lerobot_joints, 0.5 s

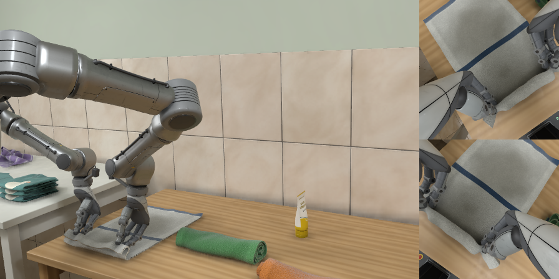R joints 67 36 -103 96 79 -54 76, 486 -90 39, -72 4 -69, 69 6 -72, 0, tips 17 43 135, 26 56 136, 4 54 135, -11 51 132. L joints 61 37 -95 97 74 -60 75, 484 88 39, -72 -5 -69, -69 5 72, 0, tips 17 -42 135, 26 -56 136, 9 -57 136, -11 -52 132. Torso joints 861. Base. Camera -472 -1025 592, 83 52 -19, 53 -85 -5
{"right_j1.pos": 67.0, "right_j2.pos": 35.7, "right_j3.pos": -103.0, "right_j4.pos": 96.3, "right_j5.pos": 79.0, "right_j6.pos": -54.1, "right_j7.pos": 75.5, "right_grip.pos": 0, "right_thumb_x.pos": 17.2, "right_thumb_y.pos": 43.1, "right_thumb_z.pos": 134.8, "right_index_x.pos": 26.4, "right_index_y.pos": 55.6, "right_index_z.pos": 136.2, "right_middle_x.pos": 4.5, "right_middle_y.pos": 54.2, "right_middle_z.pos": 134.8, "right_ring_x.pos": -11.3, "right_ring_y.pos": 51.3, "right_ring_z.pos": 131.7, "left_j1.pos": 61.0, "left_j2.pos": 36.5, "left_j3.pos": -94.8, "left_j4.pos": 96.7, "left_j5.pos": 74.5, "left_j6.pos": -60.5, "left_j7.pos": 74.8, "left_grip.pos": 0, "left_thumb_x.pos": 17.0, "left_thumb_y.pos": -41.6, "left_thumb_z.pos": 135.2, "left_index_x.pos": 25.6, "left_index_y.pos": -55.7, "left_index_z.pos": 136.1, "left_middle_x.pos": 9.3, "left_middle_y.pos": -56.8, "left_middle_z.pos": 135.6, "left_ring_x.pos": -11.0, "left_ring_y.pos": -51.6, "left_ring_z.pos": 131.6, "t1.pos": 861.1, "forward.pos": 0.0, "left.pos": 0.0, "turn_left.pos": 0.0}

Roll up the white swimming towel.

{"right_j1.pos": 67.3, "right_j2.pos": 35.1, "right_j3.pos": -103.4, "right_j4.pos": 94.9, "right_j5.pos": 80.8, "right_j6.pos": -53.7, "right_j7.pos": 74.0, "right_grip.pos": 0, "right_thumb_x.pos": 23.5, "right_thumb_y.pos": 86.1, "right_thumb_z.pos": 109.5, "right_index_x.pos": 18.3, "right_index_y.pos": 29.8, "right_index_z.pos": 123.0, "right_middle_x.pos": 5.4, "right_middle_y.pos": 42.5, "right_middle_z.pos": 128.1, "right_ring_x.pos": -11.3, "right_ring_y.pos": 51.3, "right_ring_z.pos": 131.8, "left_j1.pos": 61.0, "left_j2.pos": 35.9, "left_j3.pos": -94.5, "left_j4.pos": 95.2, "left_j5.pos": 76.0, "left_j6.pos": -60.7, "left_j7.pos": 73.6, "left_grip.pos": 0, "left_thumb_x.pos": 24.1, "left_thumb_y.pos": -87.2, "left_thumb_z.pos": 109.0, "left_index_x.pos": 19.3, "left_index_y.pos": -31.1, "left_index_z.pos": 123.0, "left_middle_x.pos": 5.8, "left_middle_y.pos": -42.2, "left_middle_z.pos": 128.0, "left_ring_x.pos": -11.0, "left_ring_y.pos": -52.0, "left_ring_z.pos": 131.6, "t1.pos": 861.4, "forward.pos": 0.0, "left.pos": -0.1, "turn_left.pos": 0.0}
